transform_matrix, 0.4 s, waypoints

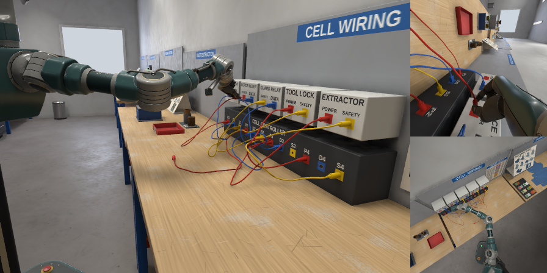R 641 -566 212, 66 -45 -60, 57 82 1, 0, tips 16 37 124, 16 58 126, 7 45 63, -10 43 55, -22 42 51. Base. Camera -466 -968 339, 87 43 -25, 45 -89 1
matrix: -0.491 0.570 0.659 0.641 0.353 0.822 -0.447 -0.566 -0.796 0.013 -0.605 0.212; gripper: 0.000; thumb: 0.016 0.037 0.124; index: 0.016 0.058 0.126; middle: 0.007 0.045 0.063; ring: -0.010 0.043 0.055; little: -0.022 0.042 0.051
base: 0.000 0.000 0.000

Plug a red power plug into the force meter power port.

matrix: -0.491 0.571 0.658 0.640 0.354 0.821 -0.448 -0.567 -0.796 0.013 -0.605 0.212; thumb: 0.016 0.051 0.119; index: 0.018 0.043 0.121; ring: -0.011 0.043 0.055; little: -0.021 0.042 0.051
